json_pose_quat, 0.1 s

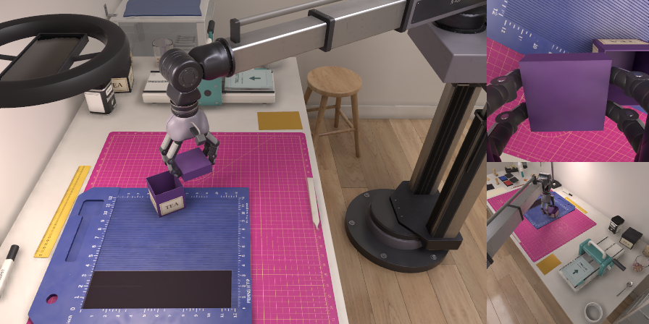R 851 520 117, 0 0 -100, 87 50 0, 71, tips 18 -45 147, 18 42 146, -18 42 147, -18 -45 147. Camera 718 1256 754, 1 -76 -65, -100 -1 0
{"arm": {"position": [0.851, 0.520, 0.117], "rotation": [0.001, 0.500, 0.866, -0.002], "gripper": 0.071, "thumb": [0.018, -0.045, 0.147], "index": [0.018, 0.042, 0.146], "middle": [-0.018, 0.042, 0.147], "ring": [-0.018, -0.045, 0.147]}}

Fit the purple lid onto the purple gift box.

{"arm": {"position": [0.896, 0.546, 0.117], "rotation": [0.002, 0.502, 0.865, -0.001], "gripper": 0.056, "thumb": [0.018, -0.044, 0.147], "index": [0.018, 0.039, 0.146], "middle": [-0.018, 0.038, 0.147], "ring": [-0.018, -0.041, 0.147]}}
